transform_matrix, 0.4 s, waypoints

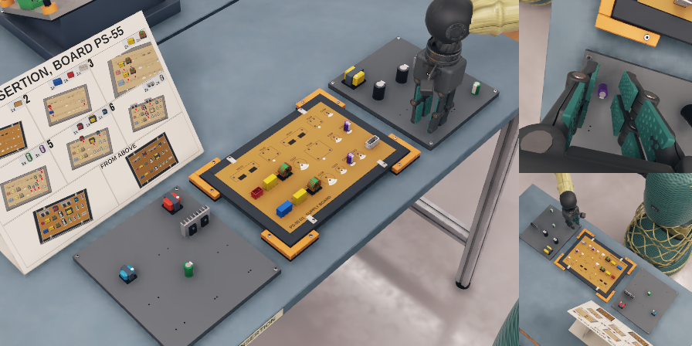R 609 -267 56, 0 0 -100, 100 9 0, 27. Camera -69 724 1102, 53 -44 -72, -63 -77 0
matrix: -0.095 0.995 -0.001 0.609 0.995 0.095 -0.001 -0.267 0.000 -0.001 -1.000 0.056; gripper: 0.027

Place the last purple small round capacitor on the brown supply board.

matrix: -0.096 0.995 -0.001 0.610 0.995 0.096 -0.001 -0.266 -0.001 -0.001 -1.000 0.037
